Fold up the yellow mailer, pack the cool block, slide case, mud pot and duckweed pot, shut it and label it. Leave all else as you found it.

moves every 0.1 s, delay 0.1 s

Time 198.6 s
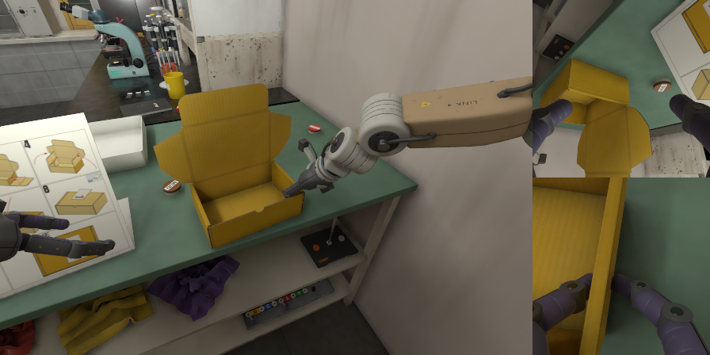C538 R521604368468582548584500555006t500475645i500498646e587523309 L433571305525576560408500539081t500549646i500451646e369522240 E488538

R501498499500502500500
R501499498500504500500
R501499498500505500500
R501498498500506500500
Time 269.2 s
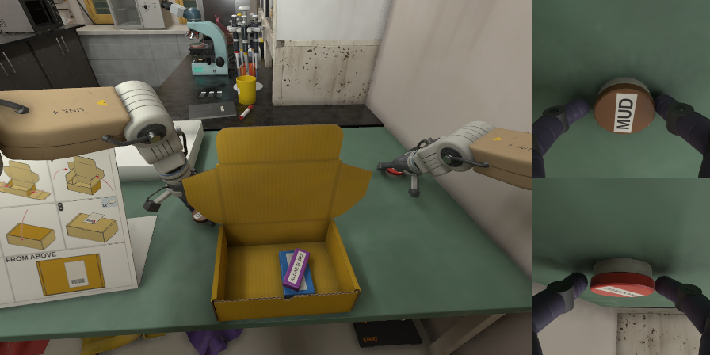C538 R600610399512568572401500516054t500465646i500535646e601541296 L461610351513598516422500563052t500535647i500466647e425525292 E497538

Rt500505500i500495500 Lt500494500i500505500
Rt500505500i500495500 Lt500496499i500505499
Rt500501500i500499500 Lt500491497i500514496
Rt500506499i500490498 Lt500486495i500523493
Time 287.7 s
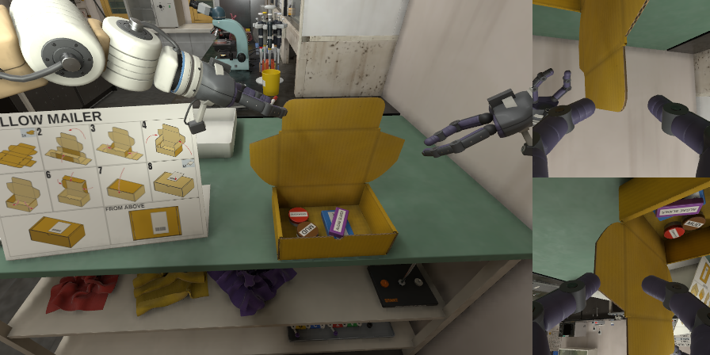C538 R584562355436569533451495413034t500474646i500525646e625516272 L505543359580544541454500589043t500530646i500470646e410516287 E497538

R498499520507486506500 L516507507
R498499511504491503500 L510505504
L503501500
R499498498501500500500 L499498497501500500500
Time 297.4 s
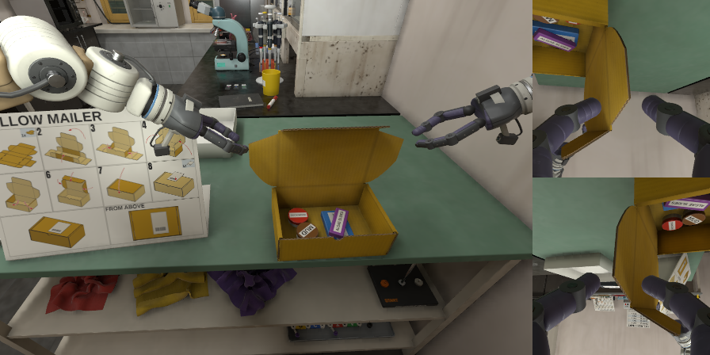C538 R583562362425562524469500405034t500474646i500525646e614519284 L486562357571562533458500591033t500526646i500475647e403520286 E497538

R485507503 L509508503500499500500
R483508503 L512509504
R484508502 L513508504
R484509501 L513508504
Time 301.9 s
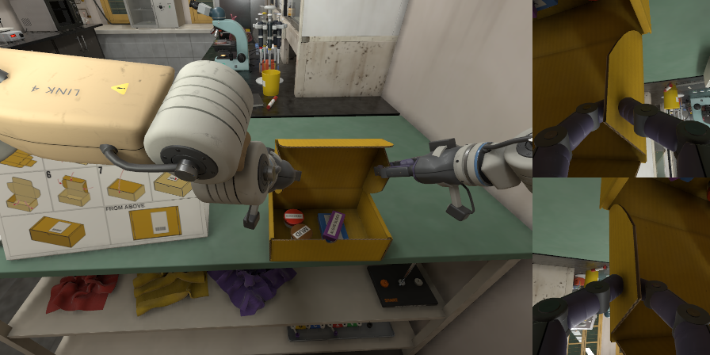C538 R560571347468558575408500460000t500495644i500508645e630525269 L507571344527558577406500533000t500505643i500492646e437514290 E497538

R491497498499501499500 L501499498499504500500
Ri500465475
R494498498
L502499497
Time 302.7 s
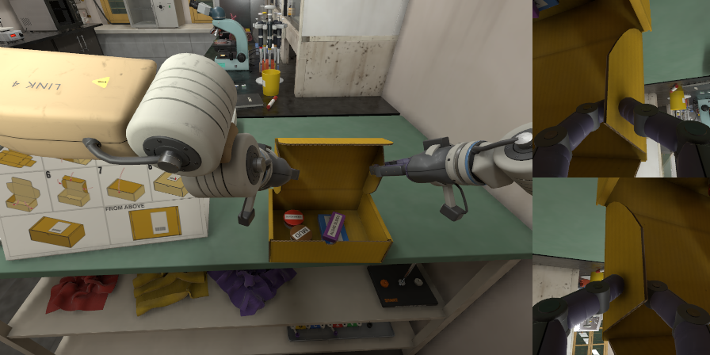C538 R558570346471558576407500464000t500495644i500509646e628523271 L507570344529558576407500535000t500505644i500492646e435514290 E497538

R496508483503499501500t500516492i500475485 L500511484502502499500t500487495i500529482
R496511484503498501500t500515493i500476486 L500513485503502499500t500488495i500527483
R496513486503498501500i500477487 L501515486503502499500t500489495
R497515488503498501500t500514493i500478487 L500518488503501499500t500490496i500526484
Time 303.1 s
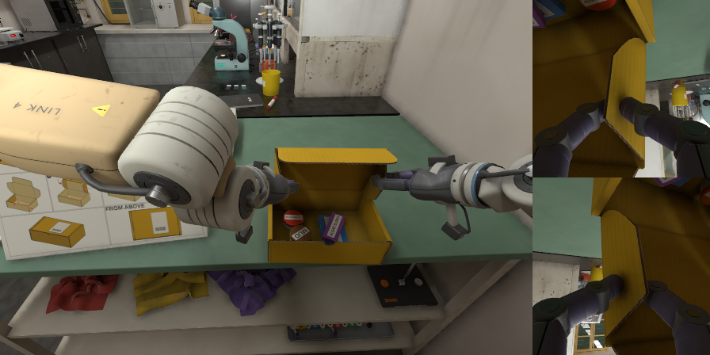C538 R558573340469553579407500464000t500495645i500509646e631527268 L507574339531554578407500537000t500506644i500492647e435516291 E497538

R497517490503496501500t500513494 L497520490503502498500i500525484e499513504
R498519493503495501500 L494522492503504498500t500491497i500525485e492514505
R499519495503495501500t500512495i500478488 L494522495503505499500
R500517497503495501500i500479488 L498519497503505499500
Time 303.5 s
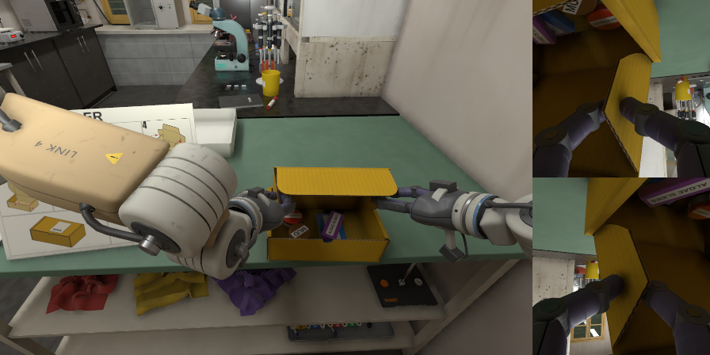C538 R558581336465548581408500460000t500495644i500509646e637538261 L505583335536547581409500541000t500507645i500492646e434523293 E497538

R501516498504495502500 L499518498503505498500i500523486
R500516498504494502500 L499518498503505498500
R500514500503494501500t500511495 L499516498502505499500
R500511501502496501500 L498513500502504499500
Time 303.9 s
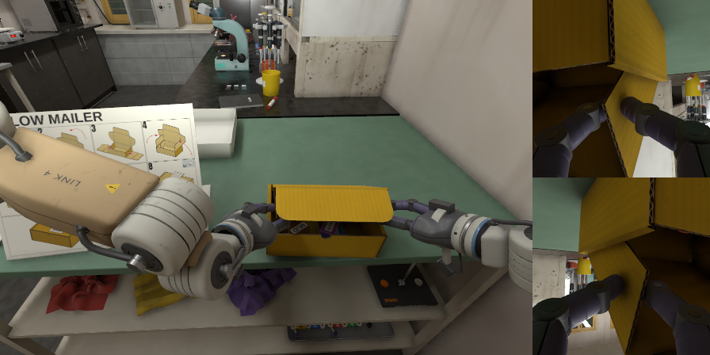C538 R559588336459542581411500454000t500495644i500510646e639544255 L505590335542542581411500546000t500507645i500492646e428529294 E497538

R499506500 L498507500
R499502499501498500500
hold
R498500499
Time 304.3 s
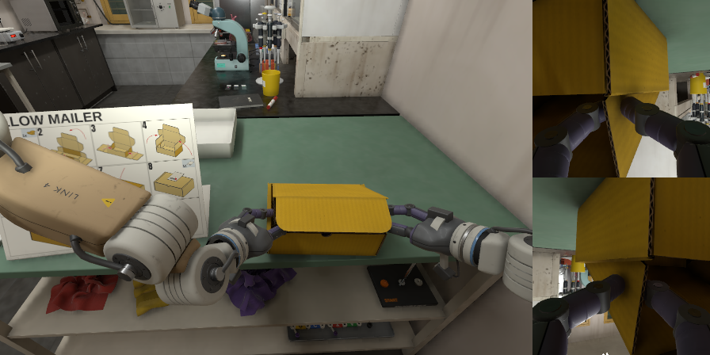C538 R559590336456540580412500452000t500495644i500510646e640545254 L504593335544540581412500548000t500507645i500492646e427529294 E497538

hold
L499498499500500500500
hold
L500499499
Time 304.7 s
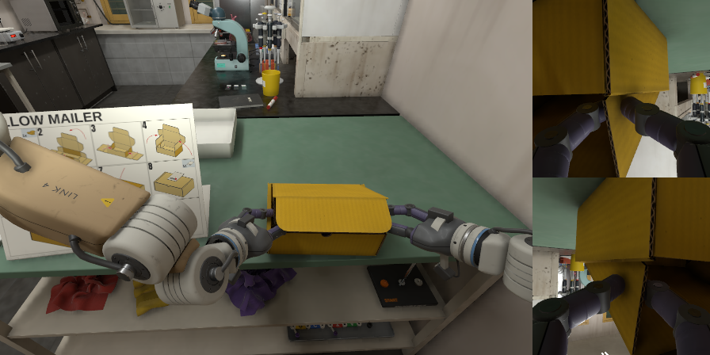C538 R559590336456540580412500452000t500495644i500510646e640546254 L504592335544540581412500548000t500507645i500492646e426529294 E497538

hold
Rt500508496i500481489 Lt500492497i500521488
Rt500503498i500492496 Lt500497499i500509496
Rt500499500i500501500 Lt500501500i500499500
Rt500497500i500503500 Lt500503500i500497500
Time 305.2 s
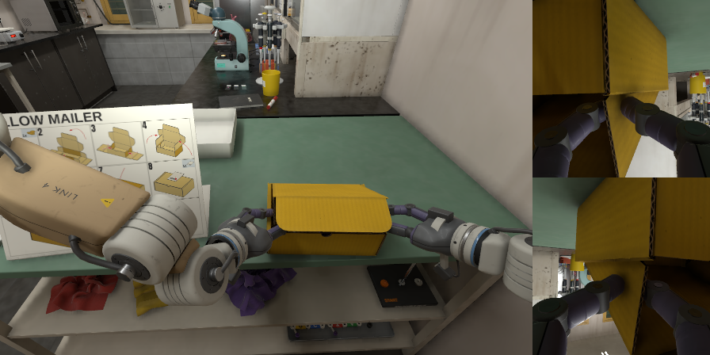C538 R559590336456540580412500452000t500494644i500511647e640546254 L504593335544540581412500548000t500507645i500491647e426529294 E497538

Rt500496500i500505500 Lt500505500i500496500
Rt500483501i500514500 Lt500515500i500486499
Rt500469501i500525500 Lt500530500i500475499
Rt500458500i500533500 Lt500543498i500467500
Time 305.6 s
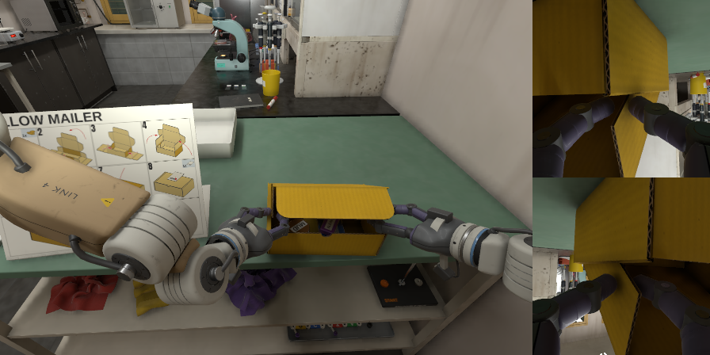C538 R559591335456541580413500451018t500484645i500519647e640546254 L504593335544540580412500548017t500518645i500484647e427529294 E497538

Rt500461500i500537500 Lt500526500
Rt500466500i500536500 Lt500510500
Rt500481500i500524499
Lt500497501
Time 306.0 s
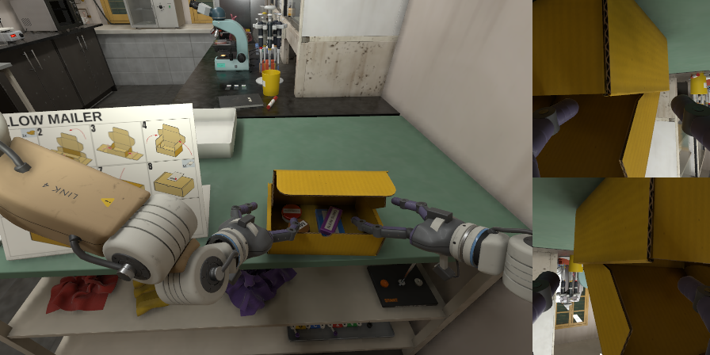C538 R559591335456541580413500451109t500436646i500561648e640545254 L504593335544540580412500548077t500549645i500455647e427529294 E497538

Rt500498500
hold
hold
hold
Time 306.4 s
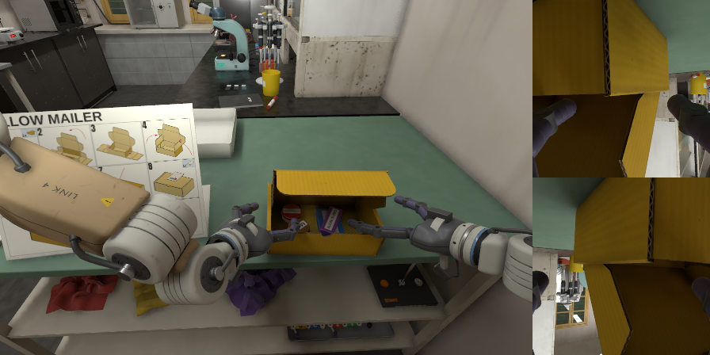C538 R559591336456541580413500451121t500431646i500568647e640545254 L504593335544540580412500548076t500547646i500454647e427529294 E497538

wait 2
L499498498
R500497491 L498498490
R501496481 L497498480499501500500
R509494479499494499500 L489497477499502500500
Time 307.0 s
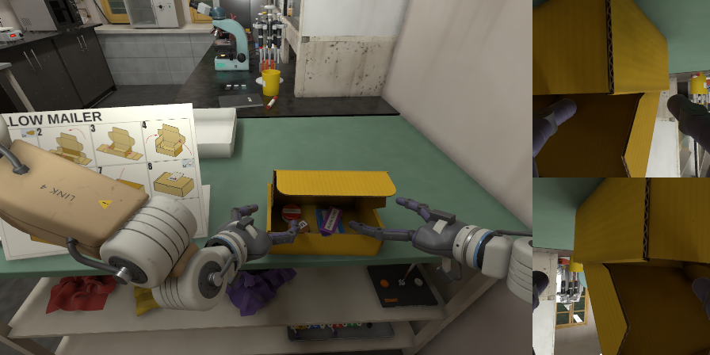C538 R559590333456541580413500451121t500431646i500568647e640545253 L504592332544540580412500548076t500547646i500454647e426530294 E497538

R520493483498487497500 L479496482499504499500
R526494490498483495500 L473496488498506499500e460480490
R528495496497481495500 L470495494497506499500e446495486
R528495501496479495500 L469493499497507498500e436513481
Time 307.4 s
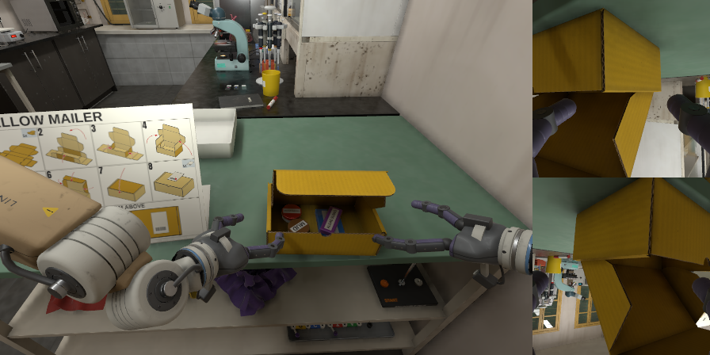C538 R569588327441546567426503433121t500431646i500568647e644543237 L493592326550543575416503554076t500547646i500454647e409527291 E497538

R523499508496476494500 L470487503497511496500e434513472
R516503516495472493500 L472478507496514495500e440500465
R508508525495470493500 L484469512495516495500
R500512529495470493500 L500463516494516496500
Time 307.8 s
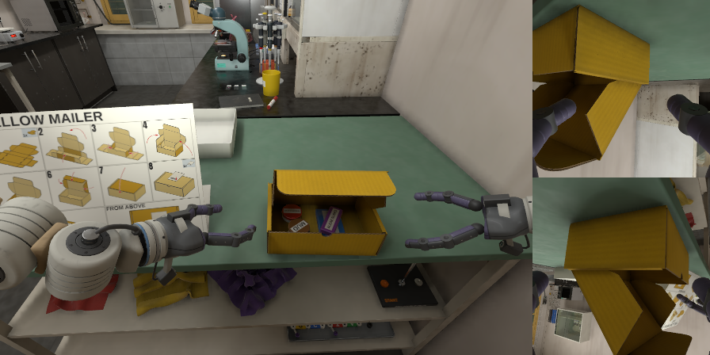C538 R577590331427554541454504411121t500431646i500568647e643542244 L484585328563544564426510566076t500547646i500454647e389529281 E497538

R495513530495471493500 L509461517494515497500
R493512528496473493500e443479582 L510462516495514497500
R494507521498480494500 L509463516495514496500
R497500511500490496500 L510462516495514496500
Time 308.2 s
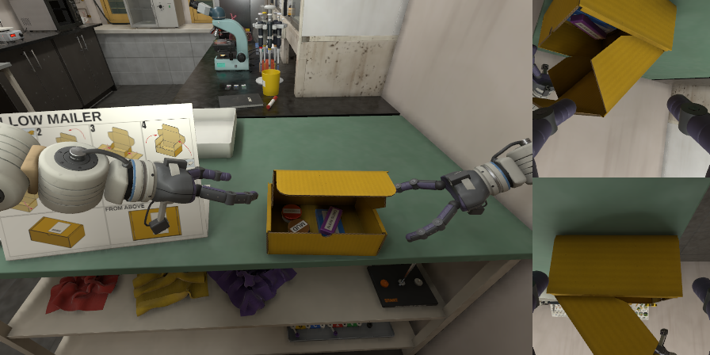C538 R575596342422562505494500400121t500431646i500568647e626536277 L488570334577545545443519580076t500547646i500454647e387520275 E497538

L509468512496512497500
R499498499 L506481505
hold
hold
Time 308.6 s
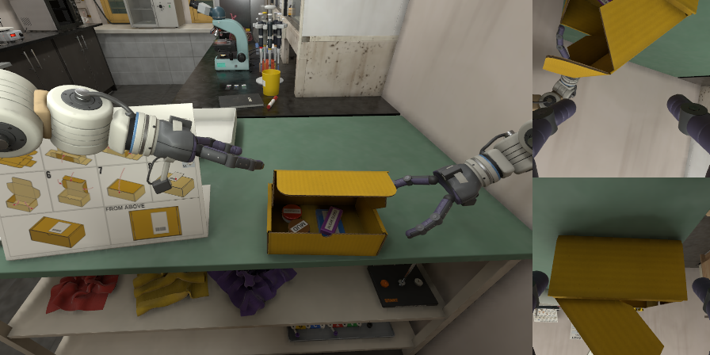C538 R575597344423564501499500400121t500431646i500568647e618533284 L491559339584544532454525585076t500547646i500454647e391517277 E497538

hold
hold
hold
R500498499 L500499499
L500500500
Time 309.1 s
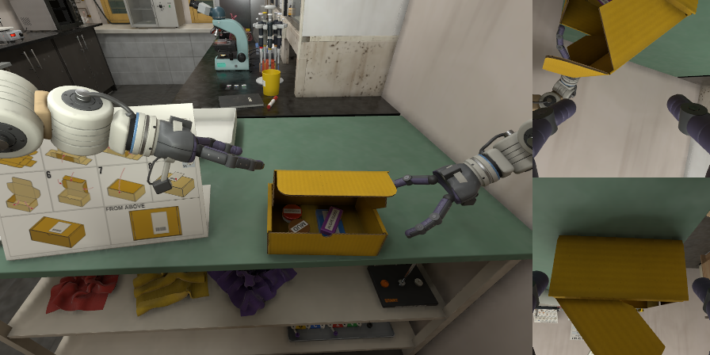C538 R575597344423564501499500400121t500431646i500568647e618533284 L491559339584544532454525585076t500547646i500454647e391517277 E497538

hold
hold
L499498498
Rt500496500i500505500
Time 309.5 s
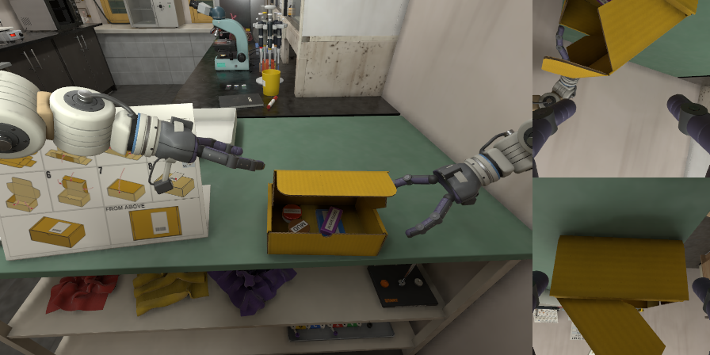C538 R575597344423564501499500400121t500431646i500568647e618533285 L491560339584544532454525585076t500547646i500454647e391517278 E497538

Rt500485494i500517493
Rt500474485i500528485
Rt500472481i500528483
Rt500480485i500520487
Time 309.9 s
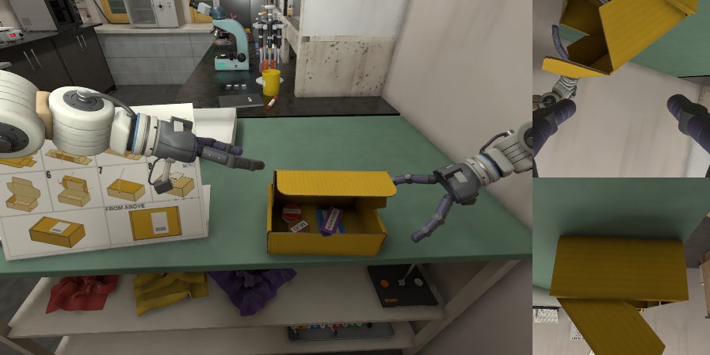C538 R575597344423564501499500400126t500407634i500593635e618533285 L491559339584544532454525585076t500547646i500454647e391517278 E497538

Rt500492493
Rt500498498
hold
hold
R490503499 L509502497503502501500e509497505
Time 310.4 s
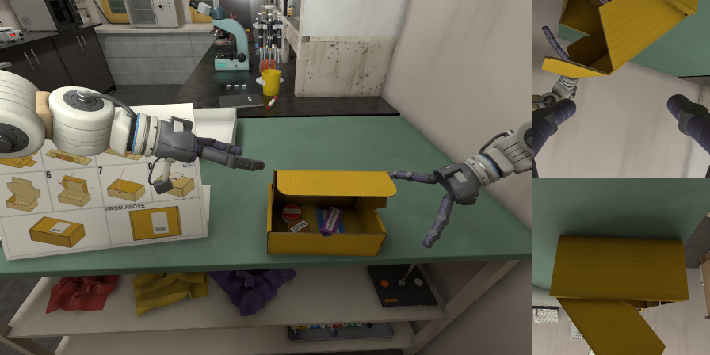C538 R575597344423564501499500400126t500398627i500602629e618533285 L491559339584544532454525585076t500547646i500454647e391517278 E497538

R481508499 L519504495506503503500
R478511499500501500500 L523505494506503503500
R478510499 L523505494505503502500
R478509499 L521503496504502501500
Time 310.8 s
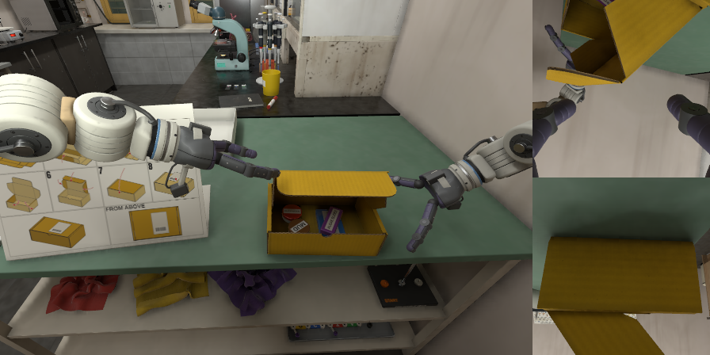C538 R567601344423564501498499400126t500398627i500602629e618537285 L501562337584545532458516589076t500547646i500454647e398516281 E497538

R478509499 L519501497
R481506499 L518501498
R485503499 L517501498
R492501498 L510500498
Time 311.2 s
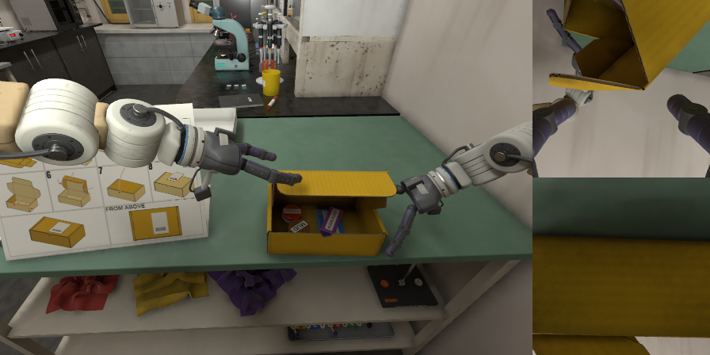C538 R559605345423564501498499400126t500398627i500602629e617540286 L508563337584544532458515590076t500547646i500454647e403516284 E497538

hold
hold
R499498499 L499498499
Rt500506505i500493504 L500498499
Rt500512510i500487508 L503499499
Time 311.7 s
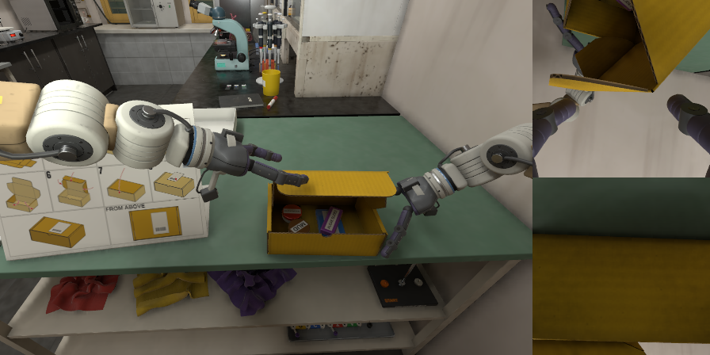C538 R558605345423564501498500400126t500398627i500602629e617541286 L510563337584544532458515590076t500547646i500454647e405516285 E497538

R499498498i500487508 L506500498
Rt500514510i500488508 L504501498
Rt500513509i500496503 L500501499
Rt500502501i500495503 L499502499
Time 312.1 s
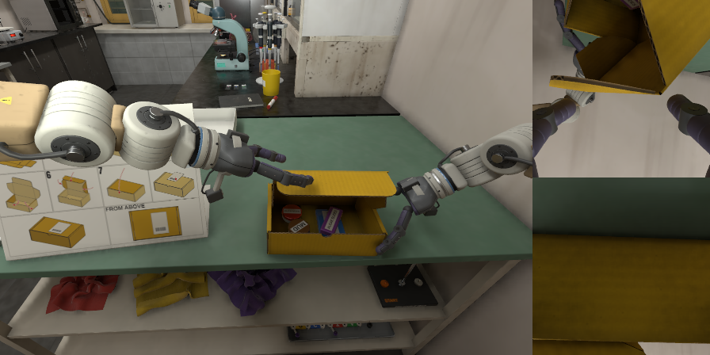C538 R558605345423564501498500400126t500410637i500590636e617541286 L512564337584544532458515590076t500547646i500454647e406517286 E497538

Rt500500499i500491504 L499502499
Rt500503501i500485507 L499502499
Rt500507504i500485507 L499502499
Rt500509505i500487507
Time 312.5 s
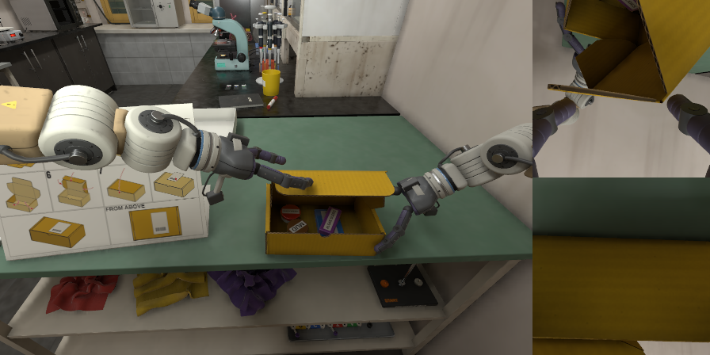C538 R558605344423564501498500400126t500413638i500586638e617540286 L512566337584544532458515590076t500547646i500454647e406518286 E497538

Rt500510505i500487507
Rt500510505i500485507
Rt500510505i500483507
Rt500511505i500481508
Rt500512506i500480508
L498498498
hold
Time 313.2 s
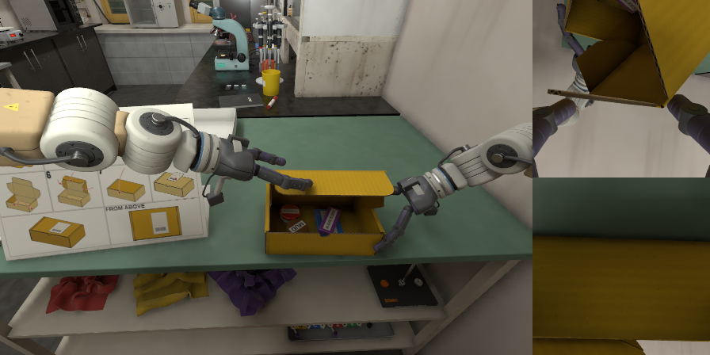C538 R558605345423564501498500400126t500414639i500585639e617540286 L512566337584544532458515590076t500547646i500454647e406518286 E497538

hold
hold
L497503497505502503500
L494509495510504505500e502498500
L494512495513506506500
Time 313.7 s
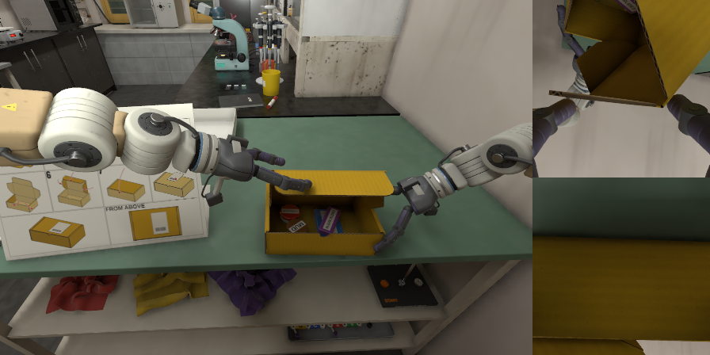C538 R558605345423564501498500400126t500414639i500585639e617540286 L511567336583545532460509591076t500547646i500454647e406517286 E497538

L495513496514507506500
L496512499513506505500
L497512502511505505500
L498512504507503503500
